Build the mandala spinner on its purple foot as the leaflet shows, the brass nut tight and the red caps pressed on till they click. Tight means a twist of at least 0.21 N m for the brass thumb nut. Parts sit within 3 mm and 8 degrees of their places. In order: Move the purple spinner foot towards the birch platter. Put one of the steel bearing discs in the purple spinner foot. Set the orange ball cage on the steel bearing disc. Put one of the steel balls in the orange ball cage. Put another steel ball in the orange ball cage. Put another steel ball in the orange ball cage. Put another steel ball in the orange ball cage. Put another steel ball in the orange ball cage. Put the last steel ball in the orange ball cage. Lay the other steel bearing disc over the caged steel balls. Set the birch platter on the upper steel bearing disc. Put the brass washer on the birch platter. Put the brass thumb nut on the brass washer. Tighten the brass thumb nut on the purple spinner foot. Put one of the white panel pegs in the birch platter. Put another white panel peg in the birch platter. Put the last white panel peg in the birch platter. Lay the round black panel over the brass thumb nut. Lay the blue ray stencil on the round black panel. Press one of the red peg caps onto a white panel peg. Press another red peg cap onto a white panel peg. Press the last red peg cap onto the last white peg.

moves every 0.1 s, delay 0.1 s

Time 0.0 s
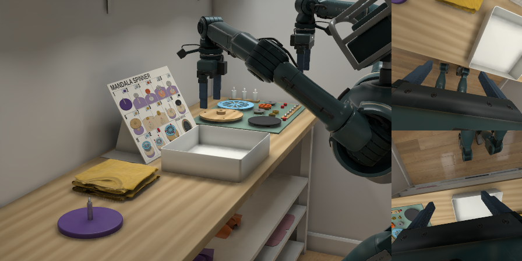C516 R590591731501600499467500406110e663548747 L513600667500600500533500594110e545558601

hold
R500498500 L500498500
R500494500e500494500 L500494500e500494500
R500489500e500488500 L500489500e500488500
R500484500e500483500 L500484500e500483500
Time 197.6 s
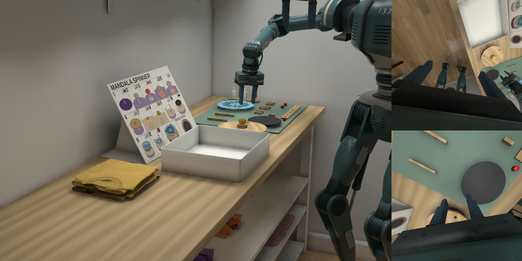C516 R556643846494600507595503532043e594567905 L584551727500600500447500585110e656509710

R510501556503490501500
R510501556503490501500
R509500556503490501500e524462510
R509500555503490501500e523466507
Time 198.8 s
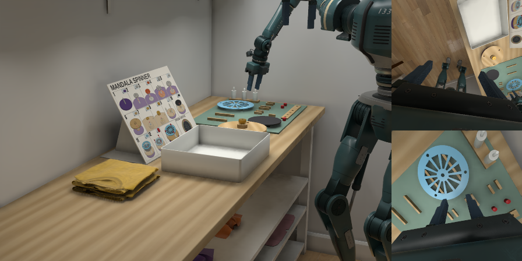C516 R569644917484598513572502569043e619527915 L584551727500600500447500585110e656509710

R510502555503490502500
R509502553503490502500
R508504543502492501500
R506505530501494500500
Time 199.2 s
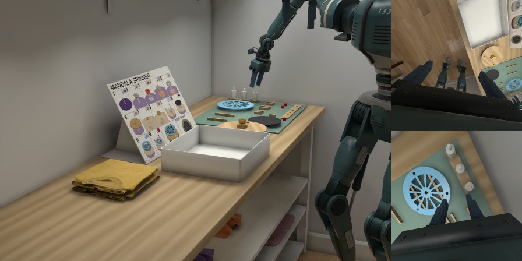C516 R572645937480597514563501578043e625530918 L584551727500600500447500585110e656509710

R504503516
R501501505501498500500
hold
hold
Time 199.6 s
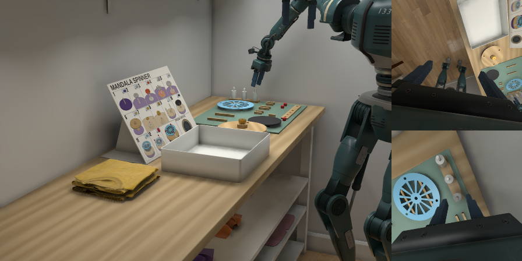C516 R574646948478597514557501582043e629534920 L584551727500600500447500585110e656509710

R499508501
R497516501500501499500
R497519500
R499518500
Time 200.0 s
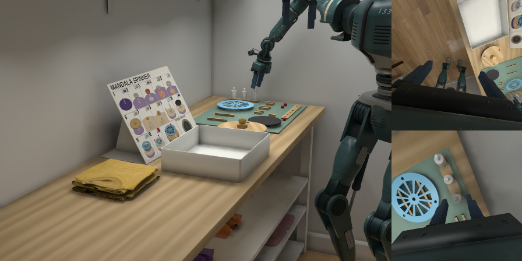C516 R574649949479597515557500582043e626537920 L584551727500600500447500585110e656509710

R500517500
R500517500
R500517500
R500515500
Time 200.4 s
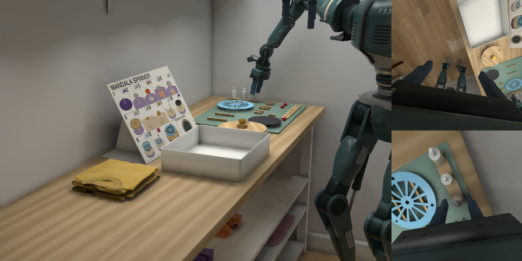C516 R573657949479597515557500582043e622542920 L584551727500600500447500585110e656509710

R500509500
hold
hold
hold
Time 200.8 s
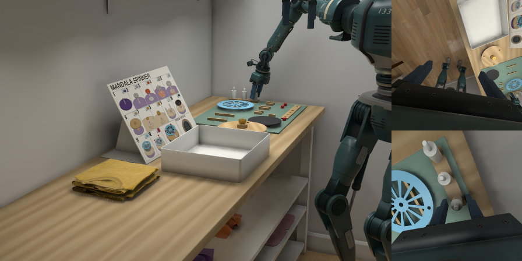C516 R573661949479597515557500582043e620545920 L584551727500600500447500585110e656509710

hold
hold
R501500500
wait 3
R500500500500500500460
R500500500500500500460
R500500500500500500460
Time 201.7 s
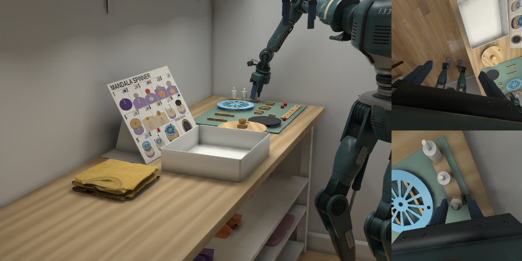C516 R574661949479597515557500582043e620545920 L584551727500600500447500585110e656509710

hold
hold
hold
hold
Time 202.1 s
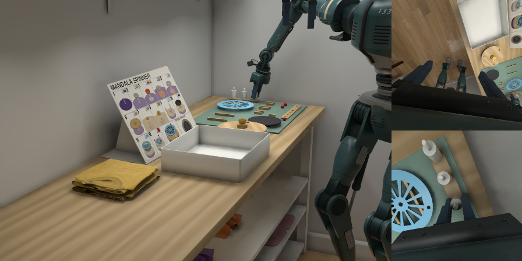C516 R574661949479597515557500582023e620545920 L584551727500600500447500585110e656509710

hold
R500489500e508492501
R500477497e513483501
R500474486500498500500e509476498
R498479473500496500500e500474494
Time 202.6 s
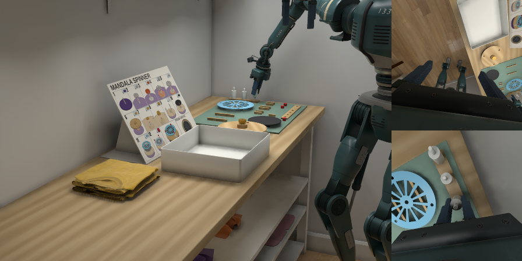C516 R574655948479597515557500582023e623541921 L584551727500600500447500585110e656509710

R495485461501496500500e488474489
R495490451501495500500e484476487
R496495446500495500500
R496497445499495500500
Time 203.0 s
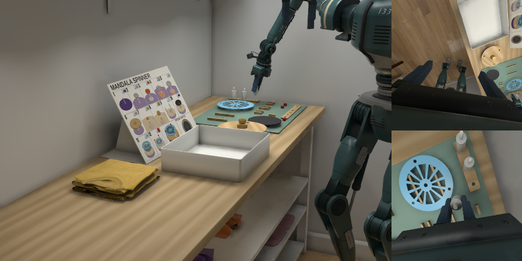C516 R572649930478597514551499586023e619530916 L584551727500600500447500585110e656509710

R496497446499496501500
R496497447500496501500
R496498447500495500500
R496499447500495500500
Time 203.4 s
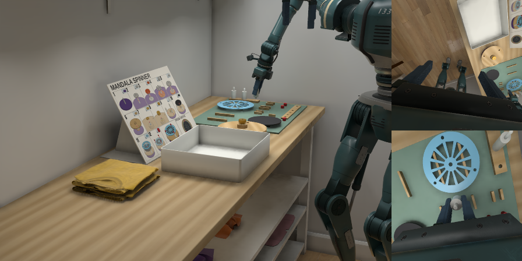C516 R571648907477597512545500589023e619530916 L584551727500600500447500585110e656509710

R496500446500495500500
R496499447500495500500
R496499446499495500500
R496499446499496500500
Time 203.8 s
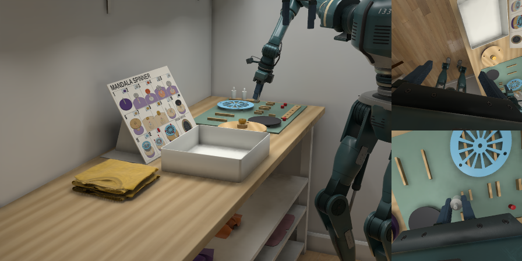C516 R569647884476597510538499592023e616537917 L584551727500600500447500585110e656509710

R497500446500496500500
R497500446500495500500
R496499445500495500500
R496499445500495500500
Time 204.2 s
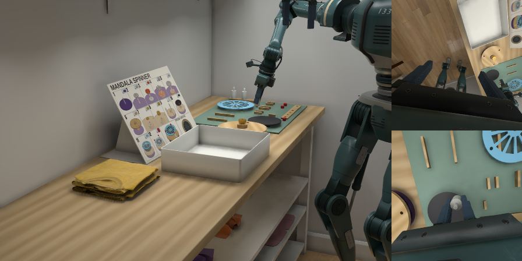C516 R568647861476597508532500595023e606549915 L584551727500600500447500585110e656509710

R497499446500495500500
R496499446499495500500
R496499445499495500500
R497499446500495500500
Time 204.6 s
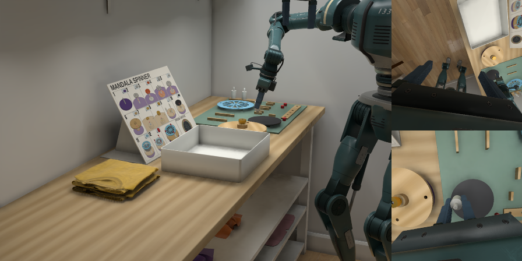C516 R566646838475597506524500597023e595566906 L584551727500600500447500585110e656509710

R497499446500495500500e474530459
R497499446500495500500
R497499446500495500500
R497500446499495500500
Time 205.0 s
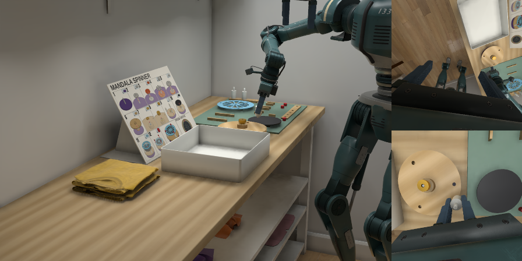C516 R565646818475597505518500598023e584580889 L584551727500600500447500585110e656509710

R497501447499495500500
R497502450500496500500
R498504459500496500500
R498504471
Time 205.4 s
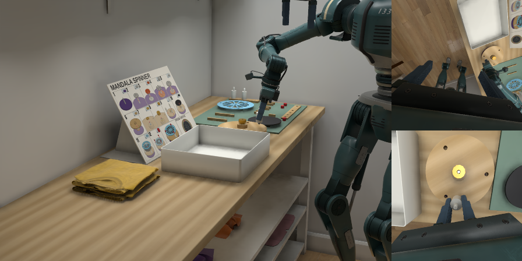C516 R564647793475597503510500599023e578588868 L584551727500600500447500585110e656509710

R499502485
hold
R500500500
hold
hold
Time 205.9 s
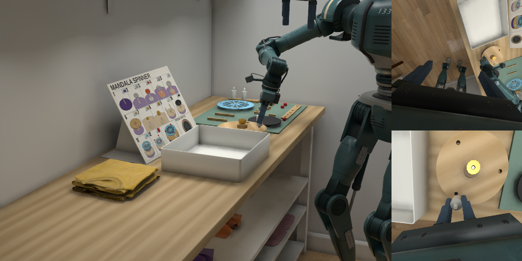C516 R563647787474597502509500600023e577590861 L584551727500600500447500585110e656509710

hold
R496501500
R492503500
R492508500
R495511500500499500500
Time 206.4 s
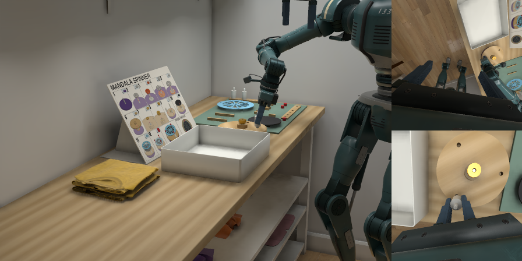C516 R561648787475597502509500600023e577590861 L584551727500600500447500585110e656509710

R497511500
R499508500
R500507500
R500507500
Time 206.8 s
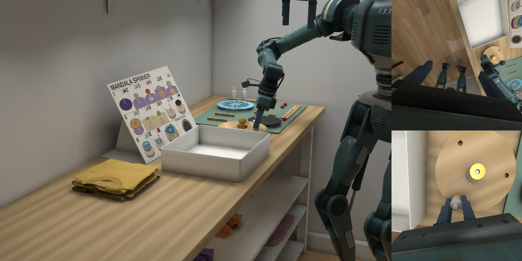C516 R560653787475597502508500600023e577591861 L584551727500600500447500585110e656509710

hold
hold
hold
hold
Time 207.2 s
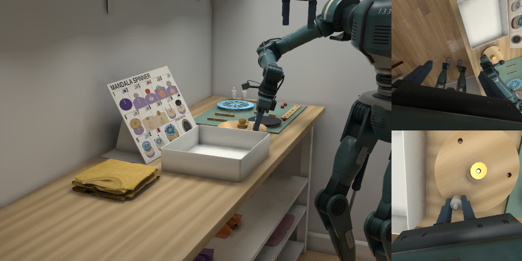C516 R560654787474597502508500600023e578592861 L584551727500600500447500585110e656509710

hold
R500500500500500500513
hold
hold
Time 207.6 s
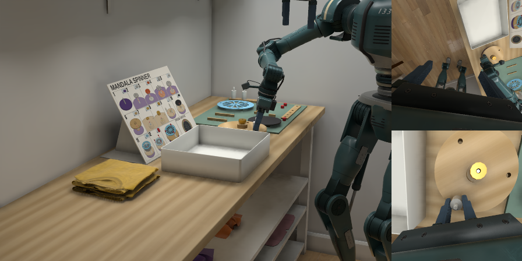C516 R560654787474597502508500600025e577592861 L584551727500600500447500585110e656509710

hold
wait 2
R500487500500500500506
R500474501
R500469504500501500500
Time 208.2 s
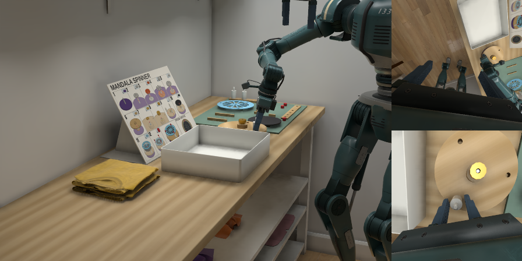C516 R560652787475597502508500600040e577591861 L584551727500600500447500585110e656509710

R500471510500502500500
R500478525500503500500
R500487540500504500500e504484538
R500494550500504500500
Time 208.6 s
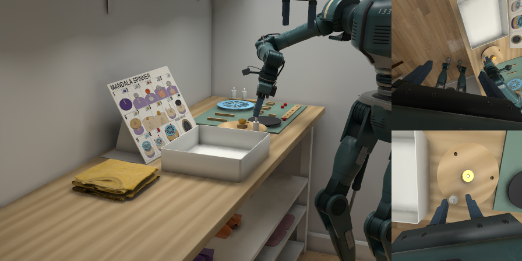C516 R560640792474597503511500599042e576587866 L584551727500600500447500585110e656509710

R500497553500504500500
R500500554501505500500
R500501554501505500500
R501501554500505500500
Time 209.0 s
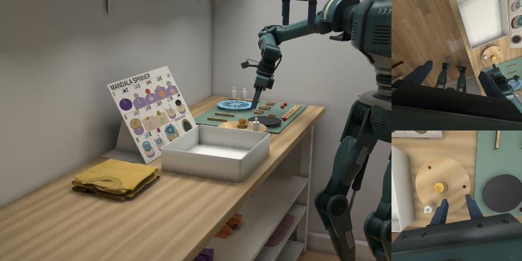C516 R560639814474597505517500599042e582579887 L584551727500600500447500585110e656509710

R501501555500505500500
R500502554500504500500
R500503554500504500500
R500503554500505500500
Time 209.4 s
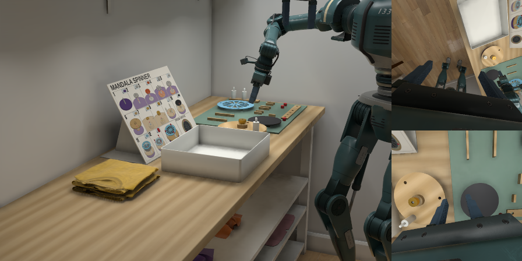C516 R560639837475597506524500597042e593566904 L584551727500600500447500585110e656509710

R500502554501505500500
R500502553501505500500
R500502554500504500500
R501503555500504500500e527471511
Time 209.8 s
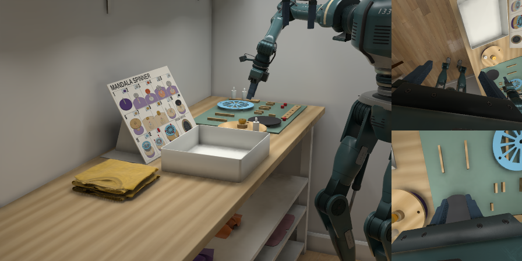C516 R560640860475596508531500595042e605551914 L584551727500600500447500585110e656509710

R501502554500505500500
R500502554500505500500
R500502555500505499500
R501503554500505499500
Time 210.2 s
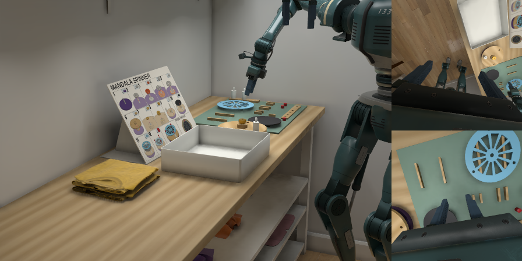C516 R560642883476597510538500593042e615539917 L584551727500600500447500585110e656509710

R501503554500505500500
R501502554500504500500
R501502554501504500500
R501502553501505500500
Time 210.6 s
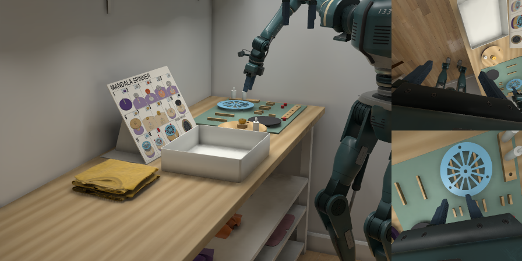C516 R561643906477597511544500590042e620533917 L584551727500600500447500585110e656509710

R501503553500505500500
R500503553500504500500
R500503553500504500500
R501504553500505500500e506518507
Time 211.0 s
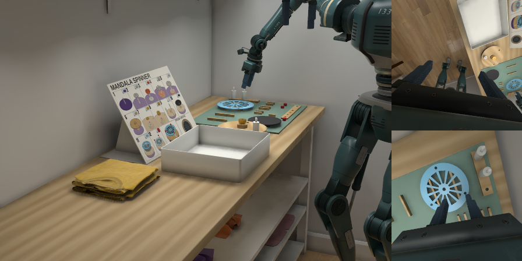C516 R561644929478597513550500587042e621533918 L584551727500600500447500585110e656509710

R501504550500505500500
R501505539500503500500
R501504528500502500500
R500502515
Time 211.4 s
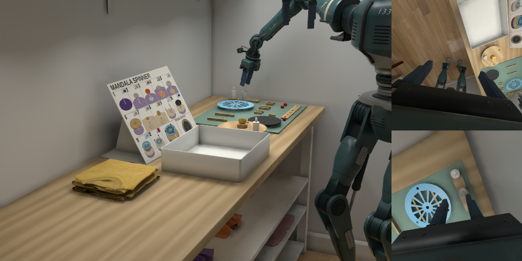C516 R561646950479597514556500583042e623541920 L584551727500600500447500585110e656509710

R500501505
hold
hold
R500507501
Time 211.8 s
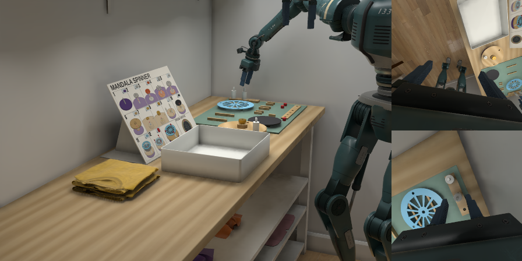C516 R561647954479597515556500583042e622543921 L584551727500600500447500585110e656509710

R500515501500501500500
R499519500
R499518500
R500517500
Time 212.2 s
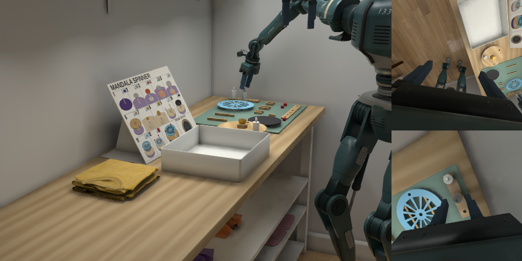C516 R561652954479597515557500582042e619546920 L584551727500600500447500585110e656509710

R500517500
R500517500
R500515500
R500509500
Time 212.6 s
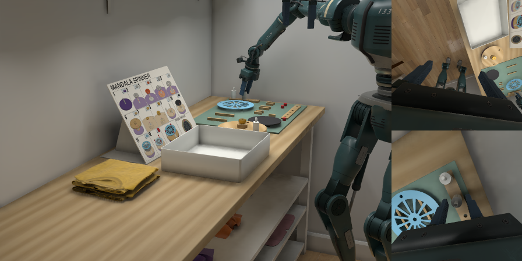C516 R561658954479597515557500582042e615550919 L584551727500600500447500585110e656509710

hold
hold
hold
R500500500500500500460
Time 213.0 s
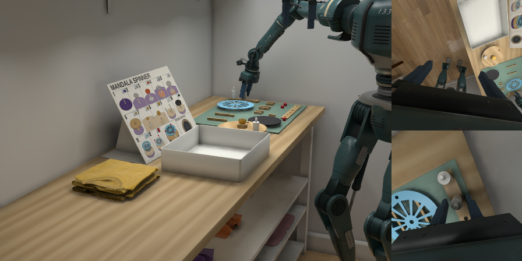C516 R561661954479597515557500582042e614552919 L584551727500600500447500585110e656509710

R500500500500500500460
R500500500500500500463
hold
hold
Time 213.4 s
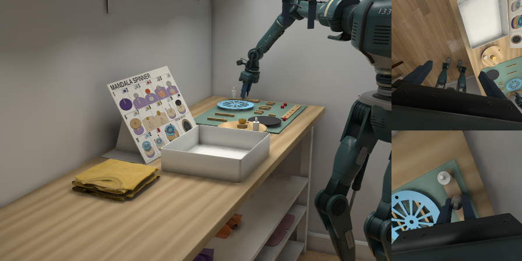C516 R561661954479597515557500582023e614552919 L584551727500600500447500585110e656509710

hold
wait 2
R501488500
R501476497
R500473484500498500500
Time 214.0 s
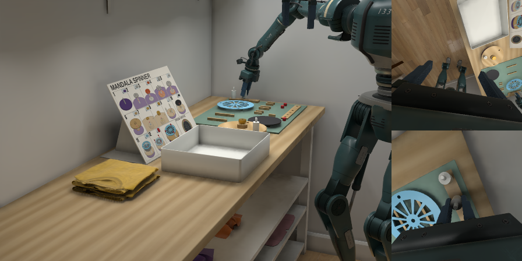C516 R561658954479597515557500582023e615550919 L584551727500600500447500585110e656509710

R498478468500496500500
R497485455500494500500e507476498
R497490448500494500500e502481497
R497494444500494500500e499485496
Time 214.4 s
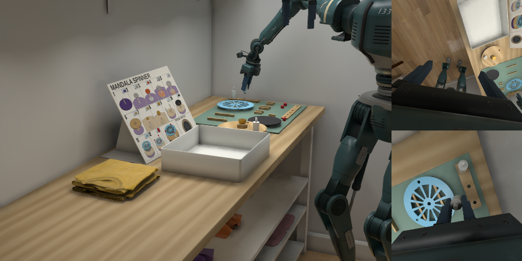C516 R560650939478597514552500586023e620540919 L584551727500600500447500585110e656509710

R498496444500494500500
R498498443500494500500
R498498443500494500500
R498499444500494500500
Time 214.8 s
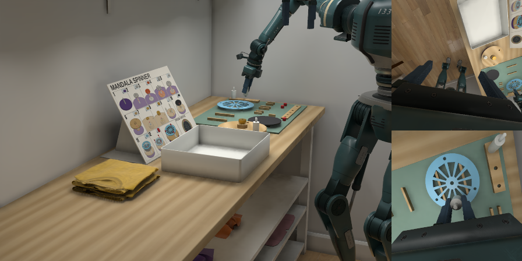C516 R560648915477597512544499590023e618535917 L584551727500600500447500585110e656509710

R498499443500494500500
R498499443499494500500
R498499443499494500500
R498499443500494500500
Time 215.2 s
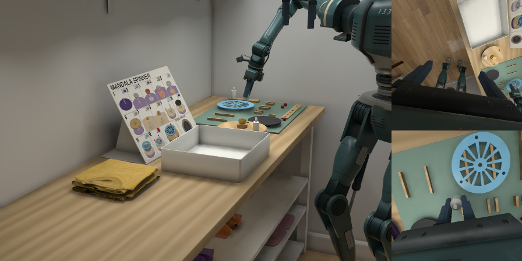C516 R559647891476597509535500594023e615539917 L584551727500600500447500585110e656509710

R498499443500494500500
R498499443500494500500
R499499443500494500500
R499499443500494500500
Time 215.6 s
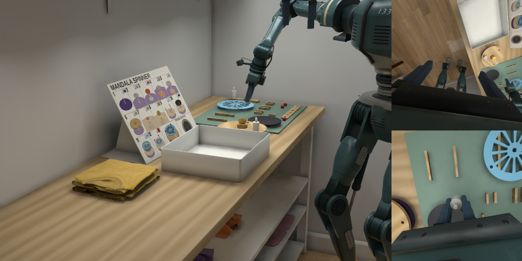C516 R558646867475597507527499596023e607549915 L584551727500600500447500585110e656509710

R498499442499493500500
R498499443499493500500
R499499443500494500500
R499501444500494500500e472533466
